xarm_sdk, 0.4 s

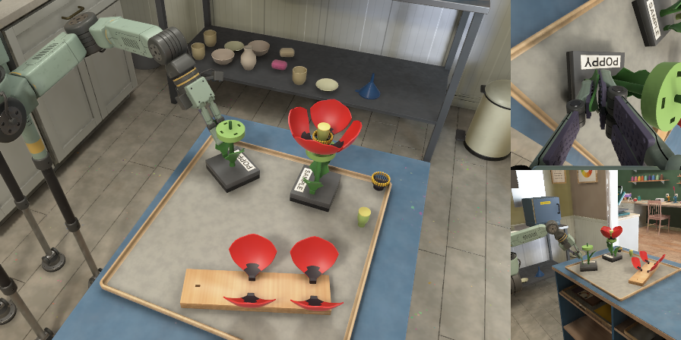R 692 260 95, 58 -9 -81, 71 -42 56, 6. Base. Camera 1169 -475 816, -33 64 -70, 89 46 0
arm.set_servo_cartesian([692.3, 260.1, 95.1, 145.4, -10.4, 66.6])
arm.set_gripper_position(43)
base.move(0.0, 0.0, 0.0)

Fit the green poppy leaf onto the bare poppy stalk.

arm.set_servo_cartesian([692.4, 260.1, 95.1, 145.4, -10.4, 66.6])
arm.set_gripper_position(186)
